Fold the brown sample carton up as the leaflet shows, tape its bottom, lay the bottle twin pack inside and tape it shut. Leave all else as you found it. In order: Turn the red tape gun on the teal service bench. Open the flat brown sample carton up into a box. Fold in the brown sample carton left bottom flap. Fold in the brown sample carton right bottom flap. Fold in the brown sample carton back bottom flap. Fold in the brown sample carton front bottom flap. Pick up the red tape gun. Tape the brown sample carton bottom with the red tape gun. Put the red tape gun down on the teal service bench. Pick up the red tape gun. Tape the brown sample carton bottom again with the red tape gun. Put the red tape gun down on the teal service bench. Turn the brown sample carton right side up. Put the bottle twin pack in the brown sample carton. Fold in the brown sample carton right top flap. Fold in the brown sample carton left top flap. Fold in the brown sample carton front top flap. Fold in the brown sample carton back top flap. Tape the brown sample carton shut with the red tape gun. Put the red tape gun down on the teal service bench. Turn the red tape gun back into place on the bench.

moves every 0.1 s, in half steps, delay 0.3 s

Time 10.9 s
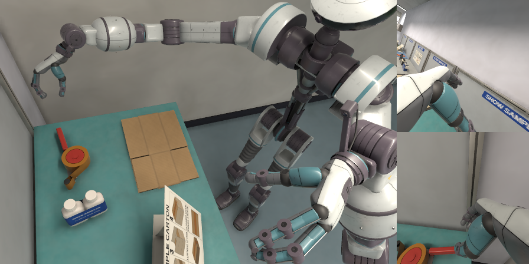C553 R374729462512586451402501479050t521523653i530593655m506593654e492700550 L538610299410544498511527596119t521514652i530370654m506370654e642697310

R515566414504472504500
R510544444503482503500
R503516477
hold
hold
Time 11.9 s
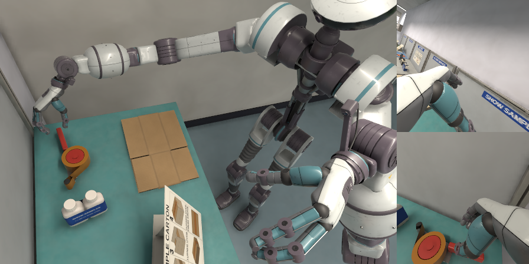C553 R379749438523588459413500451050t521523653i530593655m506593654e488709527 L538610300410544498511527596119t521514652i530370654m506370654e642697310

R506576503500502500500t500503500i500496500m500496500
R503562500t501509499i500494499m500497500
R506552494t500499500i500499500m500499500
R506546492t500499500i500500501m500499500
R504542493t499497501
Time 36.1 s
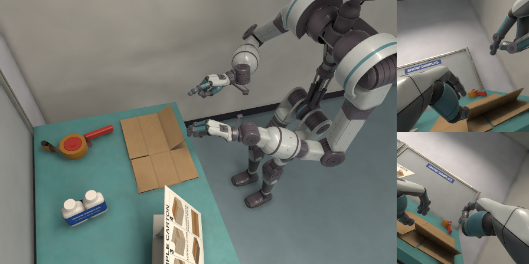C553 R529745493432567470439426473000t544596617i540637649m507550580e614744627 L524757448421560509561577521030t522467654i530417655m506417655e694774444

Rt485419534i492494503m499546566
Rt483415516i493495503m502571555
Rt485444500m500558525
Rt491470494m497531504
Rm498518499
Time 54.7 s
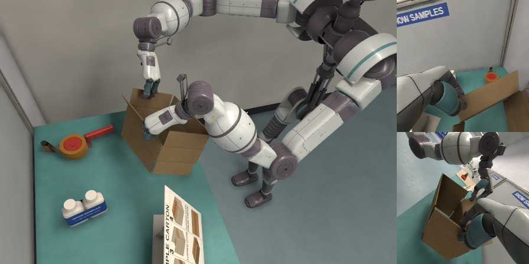C553 R472713460481597485529491405000t525548653i534566654m506565653e529676585 L482708409482594530582498557000t521449652i525431654m505433654e604728398

R495502491516466488500e485474415 L491512464506510489500
R497502491514464489500e488478415 L491514467506512489500
R503502494512464489500i495479490m500494498e492482419 L494512470506514492500
R514502500509464492500 L501510475502518496500
R524498508507462496500 L505502479500522500500
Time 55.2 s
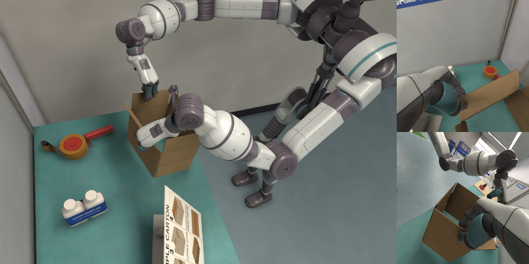C553 R472713458493600494556499417000t525549652i534567655m506565653e525672566 L481711401495593537586485550000t522449652i528431654m505433654e601722395

R532500514506462500500i498477489 L509496483498524504500
R538500514503462500500 L510496488497526506500
R538500511503462500500 L510498488497528506500t499472487
R534500507503462500500 L509498489497530506500
R534502504504460499500t497529487i494479490e498492480 L507500487498530504500
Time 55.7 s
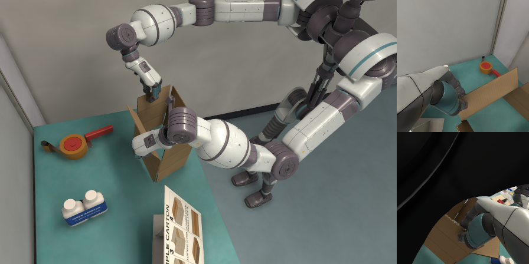C553 R476713459500600499580500440000t524549652i531567655m506564653e524670554 L481713395504592539592481534000t523449653i528431654m505434654e600717392

R532502502503462497500e498492480 L509500489498526504500
R521500502501476499500 L506500492500516503500
R508498503501490499500i490480491m500498499 L503496494500508503500
Lt497472487i500524489m501507496
Ri493477489
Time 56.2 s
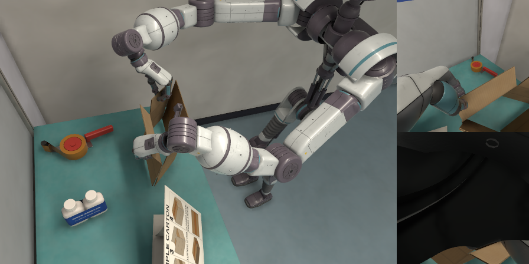C553 R486714460499600499595500470000t527547653i539566654m506562653e524670552 L483713392510593536598485511000t523449653i528431655m505435654e601716388

Ri499474488m501495498 Li496522490
Lt492469486i490515493m501505497
R490500496501506499500 L497500500500494500500i494517492
R469500491501522499500 L492500500500482497500i500522490m501506497
R455500485501534499500 L487502504500472494500
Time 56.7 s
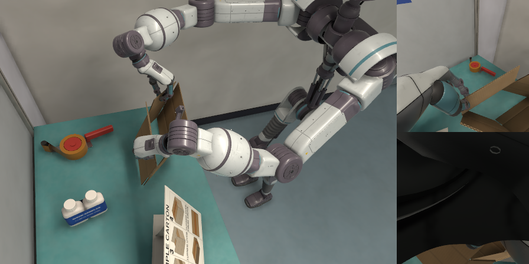C553 R487713461500600499596500473000t523549652i531569655m506564654e524670551 L484713392510593536599486509000t526452653i535433654m506436653e601715388

R450500482500538500500 L484502507500468494500
R450502482500538500500 L484504507500468494500
R450500482500538500500 L484502504500468494500
R450500479500540503500e499490490 L486502505500468494500
R451504478500540503500e500490492 L487504510502466496500
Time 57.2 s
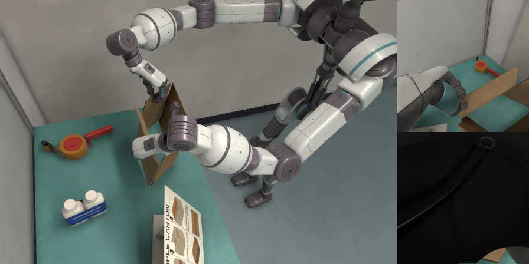C553 R479714458501600500589499454000t523549652i530568655m507565654e524669548 L481713392507592538595483526000t523450653i530432654m506434653e601716390

R453508476499540501500 L490510515502466496500
R455512473500540500500 L492512518503466494500
R460516475500538500500 L491516520503470494500
R468520481499536501500t500528488i498477489m500492496 L490520518502478496500
R479520490499528501500t500514495i499488495m500496498 L493520515500486497500t498485495i499511496m500504499
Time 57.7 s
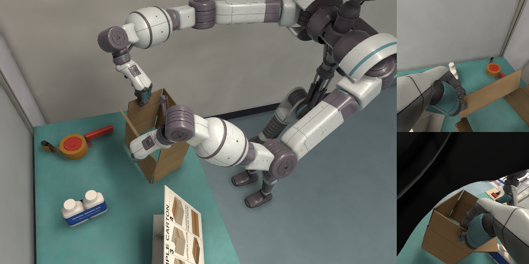C553 R466715453501600500568500427000t522549652i530567655m506566655e524668544 L477714394499591541582478552000t522450653i530432654m506434654e599718394

Rt500501500i499500500m500499500 L497512508500492500500t501500500i500501500m500501500
Rt500500499i499501500m501500500 Lt500501500i500499500m500500499
R501498499500500503500t500500499i500501500m500500499 Lm500499499
Ri500501500m500501499 L500500500t500500499i500499499
Rt500500499i500502500 Lm500499500
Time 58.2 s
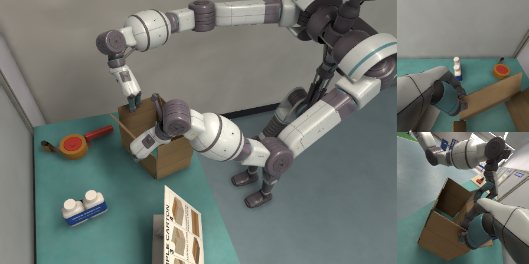C553 R459719449501600500547500412000t522547653i530566655m506567655e524670543 L475719398495591542571474566000t522451653i530431655m506433654e597720399

Rt500497500i500506500m500505500 Lt500505500i500496500m500495500
Rt500491501i500509500m500509500 Lt499510500i500491500m500490500
Rt500488501i500510500m500511500 Lt499511500i500490500m500490500
Rt500492501 Li500494500m500494501
Rt500498500
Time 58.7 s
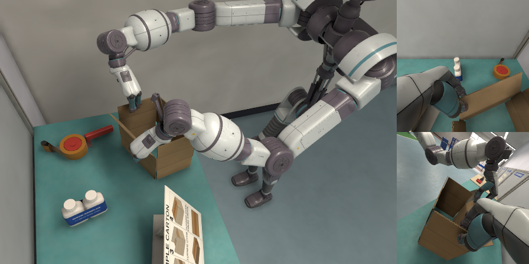C553 R459719449500600500547500412005t522545652i530570655m506570655e524670544 L475719398494591542571474566005t522454653i530429654m506430654e597720399

hold
R500484500m499500500 L500484500e501484480
R500456500 L500456500t500500501e498462463
R500428500 L500428497e488450467
R503422500 L503422500
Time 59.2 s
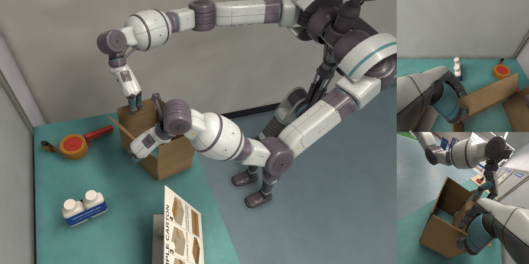C553 R459719449500600500547500412025t522535653i530580655m506580655e524670544 L475718398494591542571474566025t521465653i530420654m506420655e597720399

R503446500 L503444500
R500474500 L500472500
hold
R497502500 L497502500
hold
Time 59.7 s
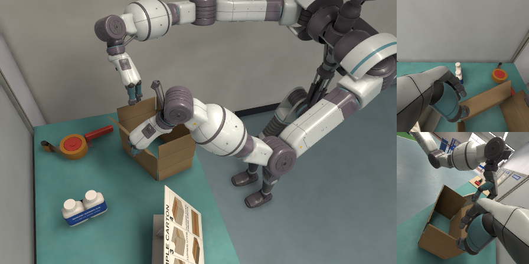C553 R460704449500600500547500412024t522536653i530580655m505580655e524663543 L476704398494591542571474566025t521465654i530420654m506420655e595711393

hold
hold
R501498499 L503498500
L503498500
hold
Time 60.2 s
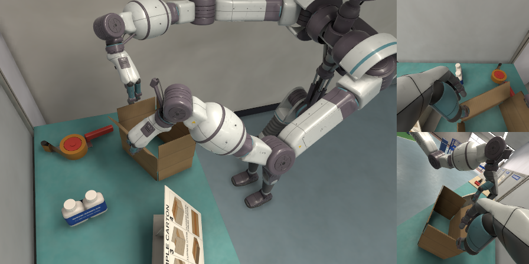C553 R459703449500600500547500412024t522536653i530580655m505580655e523662544 L475703398494591542571474566025t521465654i530420654m506420655e594710393

L500500500
hold
Lt500501500i500499501m500499500
Lt500504500i500496501m500495500
Lt500508500i500493500m500492500
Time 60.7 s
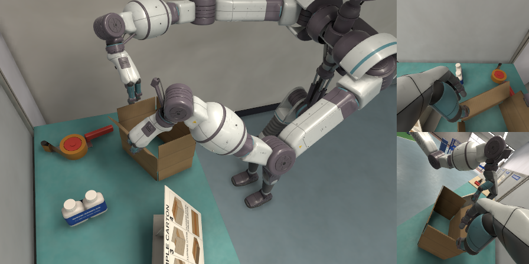C553 R459703448500600500547500412024t522536653i530580655m505580655e523662543 L476703398494591542571474566025t521465654i530420654m506420655e594710393

R500500500 Lt500510500i500490500m500490500
Lt500511500i500489500m500489500
Lt500511500i500489500m500489500
Lt500511500i500490500m500489500
Lt500511500i500490500m500490500
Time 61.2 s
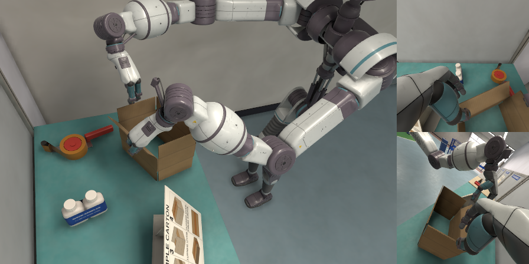C553 R459703448500600500547500412024t522536653i530580655m505580655e523662543 L476703398494591542571474566043t521474654i530410655m506410655e594710393

Lt500511500i500489500m500490500
Lt500511500i500489500m500490500
Lt501511500i500489500m500489500
R501490507497502500500t500502500i499497500m500497500e498492516 L500484500t501511500i500490500m500489500
R505464523496506498500t500504500i499495500m500495500e496486542 L500444500t500511500i500490500m500489500
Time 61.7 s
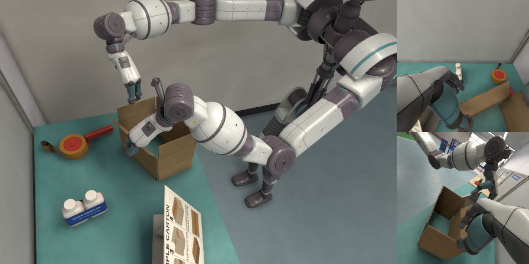C553 R459703448500600500547500412024t522536653i530580655m505580655e523662543 L476702398494591542571474566078t521491654i530392655m506393655e594710393

R510448548492510500500t500504500i500494500m500495500 L503412506499504501500t500510499i500491500m500489500
R519464581484516498500t500504500i500494500m500495500 L509410519498510504500t500509498i500491499m500490500
R524492607480520497500t499504500i500494500m500495500 L516438534498520510500t500506498
R524500618479522495500i500494500m500494500e527544670 L525468556497532520500i500497499
R524498615477522497500t500504500i500494500m500494500e540536664 L532486569497542525500
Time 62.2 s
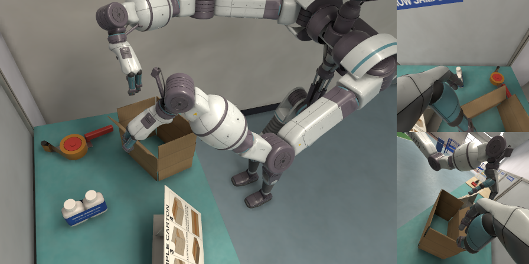C553 R461695454500600496542497409015t522539653i530575655m505575655e523660552 L476690398494591542572475564114t521509653i530374655m506374655e591705392

R527498612476522495500t500504500i500494499m500494499e550534657 L539496570498548527500
R530498610478522494500t500504500 L541496572499550528500
R528500614479524495500t500504500i500498500m500497500 L541500575499550528500
R525500614479524495500t500504500 L539500576498550530500
R525498614477522497500t500505500e582510627 L538496577498550530500
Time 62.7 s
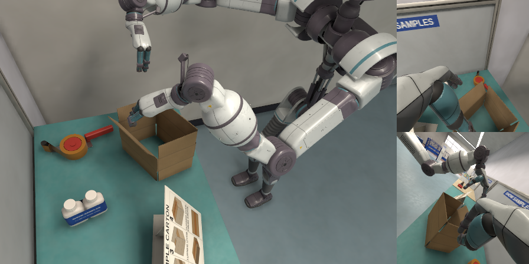C553 R467694482499598478523479405000t521545653i530565655m505566654e531670593 L483683414490591541592493538119t521514652i530370654m506370655e595711392

R527502612479522495500t500505498i500496498m501498499e587502621 L538500575499550528500
R527500612479522495500t502516494i499489495m501495497e593494616 L538500575499550528500
R528504611479522495500t502513495i499490496m500496498e596488607 L539502573499550528500
R527502610477522497500t501505499i500496499m500499500e601478600 L538498575499550528500
R525500614477522497500t501501500i501499500m500502501e605464593 L536498573498548527500
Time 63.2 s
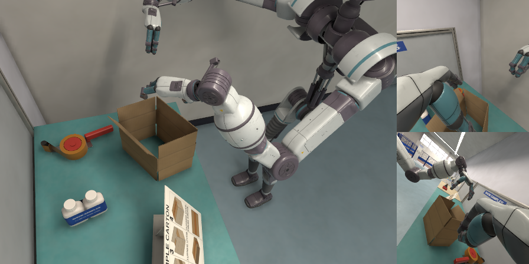C553 R475694510495592461502461408000t521550653i530564655m506563654e550674627 L493683433485589543598519495119t521514652i530370654m506370655e603723395

R506500506497498500500 L494494506500490494500 B500500501
R504508507499500499500
L482494473502482490500 B500500501
R503506506 L497506508
hold
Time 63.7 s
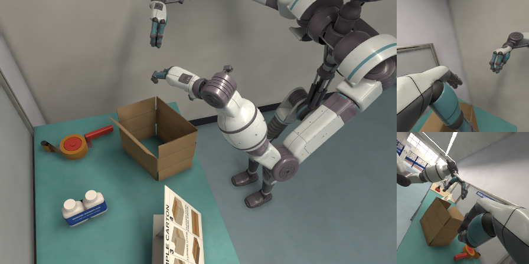C553 R478694519493589455496455411000t521550653i530565655m506563654e562672640 L498683441483588545592530476119t521514652i530370654m506370655e606730398

R493502510500500500500 B500500500
hold
hold
R497502506
hold
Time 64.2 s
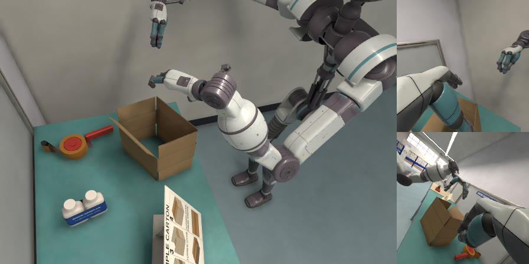C553 R478694519493589455496455411000t521550653i530565655m506563654e562672640 L498683440483587545593530478119t521514652i530370654m506370655e606728397

hold
hold
hold
hold
hold
hold
hold
hold
hold
hold
hold
hold
hold
hold
hold
Ri499497499
hold
hold
Ri500498499
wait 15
Re500516497
Re500532492
Re500542489
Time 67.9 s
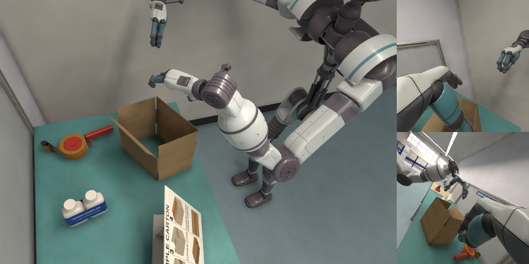C553 R478694519493589455496455411000t521550653i530565655m506563654e562672640 L498683440483588545593530478119t521514652i530370654m506370655e606728397

L497498506
hold
hold
hold
hold
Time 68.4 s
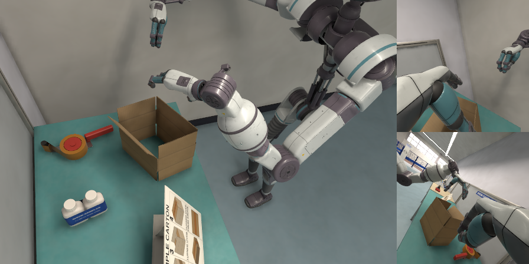C553 R478693519493589455496455411000t521550653i530565655m506563654e562675639 L498683440483588545593530478119t521514652i530370654m506370655e606728397

R497502506
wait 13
R495502477
R490500449
R489500430
R489496428
R493494426
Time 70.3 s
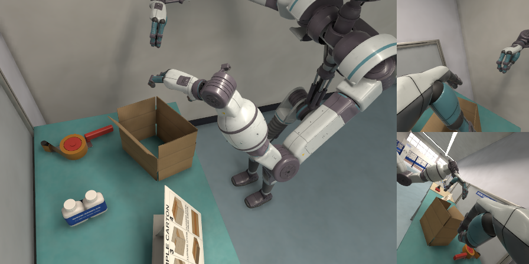C553 R478693518493589455496455411000t521550653i530565655m506563654e561675638 L498683440483588545593530478119t521514652i530370654m506370655e606728397

R493494429e464504457
R493496432e466502455
R492496436e469504458
R494498459e481504474
hold
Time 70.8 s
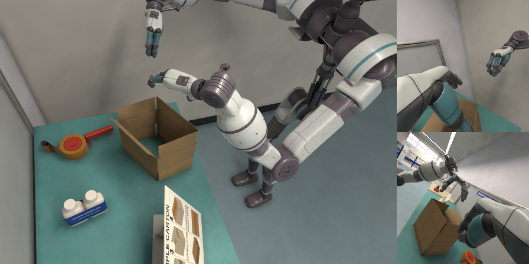C553 R475693499494589455496455411000t521550653i530565655m506563654e551678626 L498683440483588545593529478119t521514652i530370654m506370655e606728397

hold
hold
R501502501
hold
R497502497
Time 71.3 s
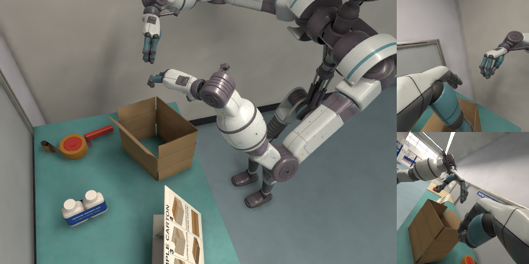C553 R473692490493589455496455411000t521550653i530565655m506563654e547679621 L497683441483588545593529478119t521514652i530370654m506370655e605728396

R497504497
R499504499
hold
hold
hold
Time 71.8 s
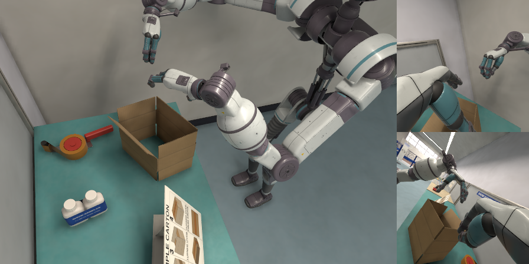C553 R473693490493589455496455411000t521550653i530565655m506563654e546679620 L497683441483588545593529478119t521514652i530370654m506370655e605728397

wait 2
Re500508497
Re502528490
Re502546482
Re502554479
R500502500e502554476
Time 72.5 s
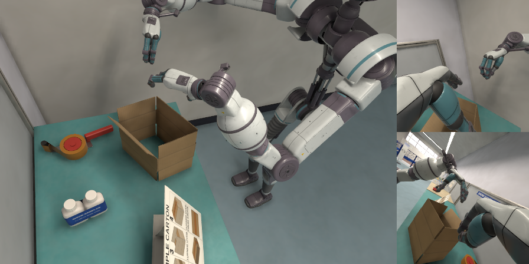C553 R473693490493589455496455411000t521550653i530565655m506563654e547680620 L497683441483588545593529478119t521514652i530370654m506370655e605728397

Re502556473
Re502556468
R500502500e502558462
Re502558459
Re503558456
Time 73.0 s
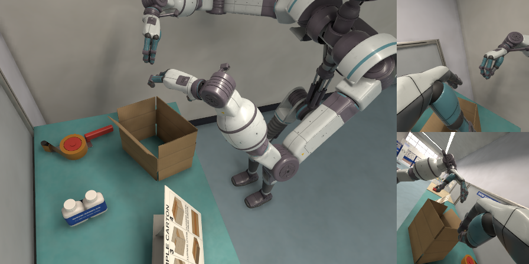C553 R473693490493589455496455411000t521550653i530565655m506563654e547693615 L497683441483588545593529478119t521514652i530370654m506370655e606728397

Re504556452
Re502540462
R500498500
hold
hold
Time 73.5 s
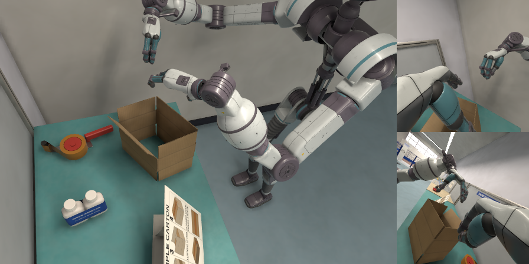C553 R473693491493589455496455411000t521550653i530565655m506563654e548708604 L497683441483588545593529478119t521514652i530370654m506370655e606728397

hold
hold
hold
hold
hold
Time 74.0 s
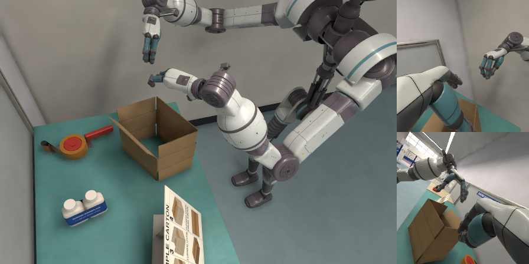C553 R473693491493589455496455411000t521550653i530565655m506563654e548710602 L497683441483588545593529478119t521514652i530370654m506370655e606728397

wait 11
B501499503
B504497512
B509493526
B514488541
B519484554
B523482564
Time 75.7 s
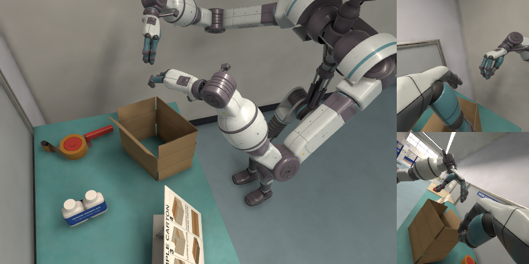C553 R473693489493589455497455411000t521550653i530565655m506563654e546710601 L498683439482588545593530479119t521514652i530370654m506370655e606728396

B526480571
B528479576
B528479578
B527479576
B525480570
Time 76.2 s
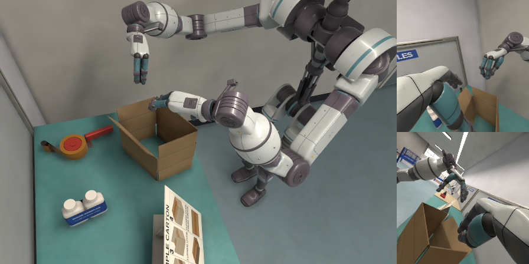C553 R467693455503589455514455412000t521550653i530565655m506563654e517710579 L501683411474588540596530497119t521514652i530370654m506370655e616728390

B522483562
B518486551
B514489539
B509493525
R503498503
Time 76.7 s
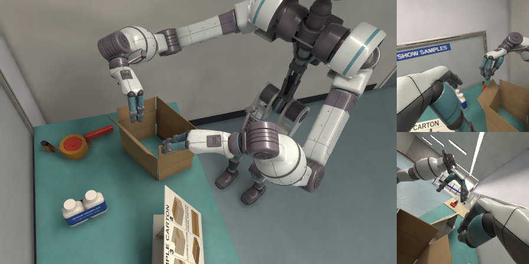C553 R470693409514589457537455419000t521550653i530565655m506563654e486710542 L514683376464588533593529522119t521514652i530370654m506370655e630728385

hold
hold
hold
hold
hold
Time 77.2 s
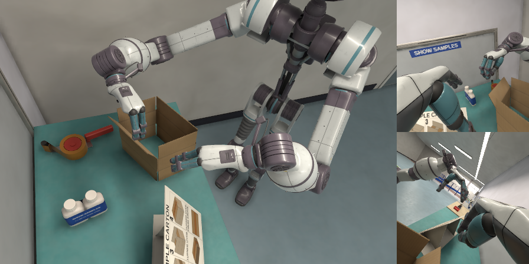C553 R473693395518589459543455422000t521550653i530565655m506563654e479710529 L519683365462588530591529530119t521514652i530370654m506370655e635728385

hold
hold
hold
hold
hold
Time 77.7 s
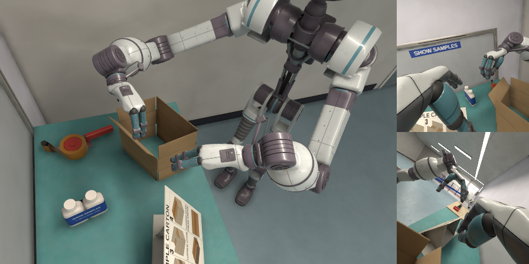C553 R473693395517589458543455422000t521550653i530565655m506563654e479710530 L520683366462588530591529529119t521514652i530370654m506370655e635728385

hold
hold
hold
hold
hold
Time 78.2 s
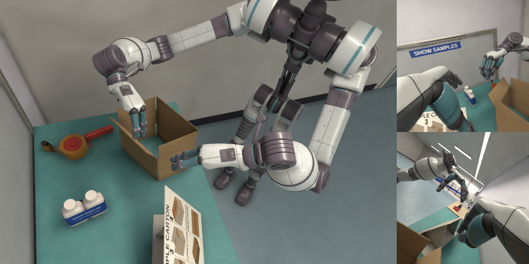C553 R473693396517589458543455422000t521550653i530565655m506563654e479710530 L520683366462588530591529529119t521514652i530370654m506370655e635728385

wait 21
R482502545497504497500 L492502544493520510500
R464504590496508496500 L484504587487540518500
R452504618493510496500 L476506614482550522500e498522518
R453502616493510496500 L476502617481552524500e506508506
R455506612494510494500 L477504610484554524500e498504507
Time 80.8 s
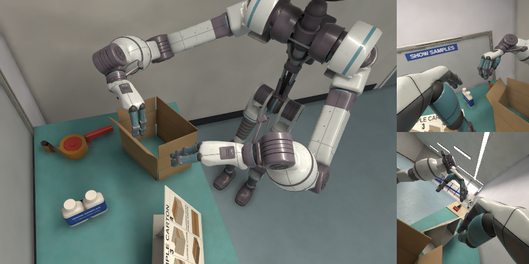C553 R471694400517589457541454421000t521550653i530565655m506564654e479710533 L519684370461587530592534520119t521514652i530370654m506370655e635729385

R458508606494508494500 L480508604485554522500e497498500
R456508608494508494500 L478510604485552522500e487500504
R455510609494510494500 L478514604485550522500e484496501
R456514605496510496500 L478530601487548521500e489500505
R459524599496508496500 L482544589488542517500e496502504
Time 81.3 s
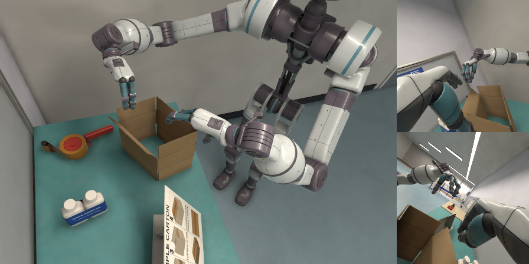C553 R460694429517585450532448421000t521550653i530565655m506564654e483711563 L513685399459584534581551472119t521514652i530370654m506370655e635732388

R465542585497506494500 L489536555494526511500e498504504
R471556569499506496500 L495516518e500502500
R483542538 L499502499501504501500
R494516514
hold
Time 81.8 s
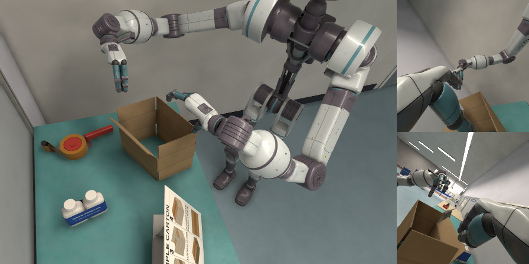C553 R450701454516582445524443422000t521550653i530565655m506563654e492713584 L509692420458582539560557443119t521514652i530370654m506370655e633732389

hold
hold
hold
L500502500
R500500500 L499504499
hold
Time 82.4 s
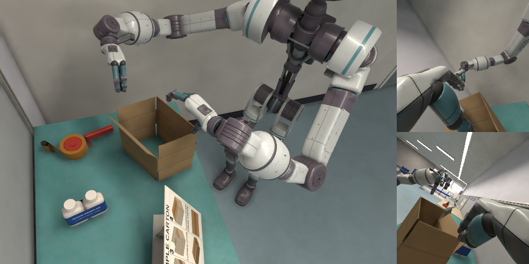C553 R448704458516582445523443421000t521550653i530565655m506564654e495715588 L509692420459582540559558443119t521514652i530370654m506370655e632732388

hold
hold
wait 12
R502536496 L500538500
R506572492 L500574500500498500500
R509592486499498499500 L499594501
